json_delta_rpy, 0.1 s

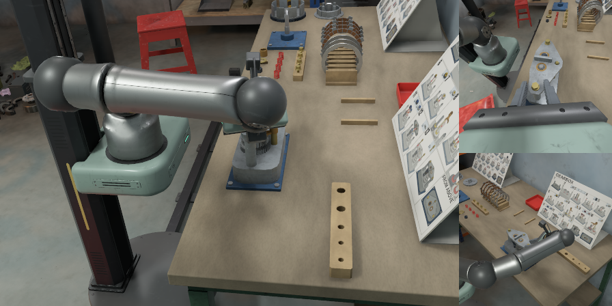R 391 -231 143, -23 75 -62, 95 30 0, 33. Camera 550 -1071 638, -20 81 -55, 98 18 -9

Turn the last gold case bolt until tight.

{"arm": {"position": {"x": 0.2, "y": 0.7, "z": 0.1}, "rotation": {"roll": -6.4, "pitch": -1.9, "yaw": 1.8}}}
